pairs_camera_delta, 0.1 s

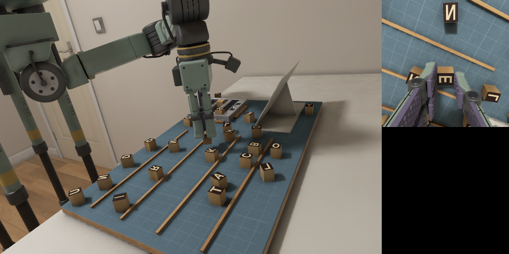R 32 -1 553, 16 91 39, 13 -41 90, 21. Base. Camera 295, -16 -91 -39

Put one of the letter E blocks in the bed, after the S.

position x=+2 y=-29 z=+8 rotation rx=-1.0 ry=-6.1 rz=-2.6 grip=-8
